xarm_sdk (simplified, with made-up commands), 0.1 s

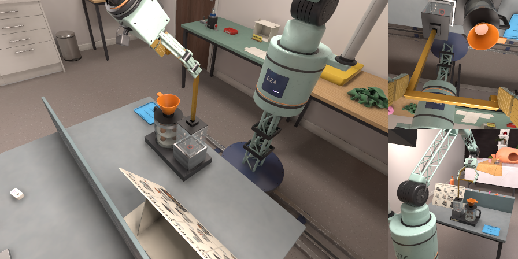R 701 -82 454, -65 0 -76, 0 -100 -1, 161. Camera 1118 428 767, -53 -52 -68, -75 66 7
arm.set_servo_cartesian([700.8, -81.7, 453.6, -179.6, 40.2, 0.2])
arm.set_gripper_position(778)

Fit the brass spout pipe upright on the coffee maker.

arm.set_servo_cartesian([700.8, -81.7, 444.6, -179.6, 40.2, 0.2])
arm.set_gripper_position(736)
